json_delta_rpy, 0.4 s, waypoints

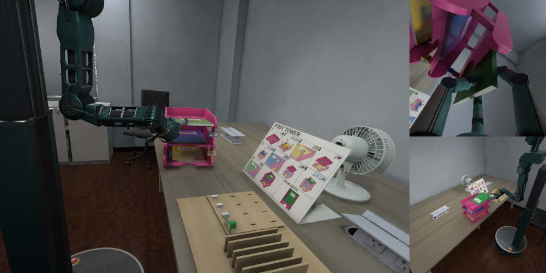R 423 103 991, 57 82 0, -6 4 100, 32, tips 0 -5 149, 31 18 155, -28 16 156. Base. Camera 215 -824 1211, 33 90 -27, 94 -32 7

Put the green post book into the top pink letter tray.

{"arm": {"position": {"x": -0.1, "y": -0.1, "z": -5.9}, "rotation": {"roll": -0.9, "pitch": 1.4, "yaw": 0.0}, "grip": 0.12, "thumb": {"thumb_x": 0.0, "thumb_y": 22.4, "thumb_z": -16.3}, "index": {"index_x": -10.6, "index_y": -6.2, "index_z": -2.2}, "middle": {"middle_x": 9.5, "middle_y": -5.4, "middle_z": -3.4}}}
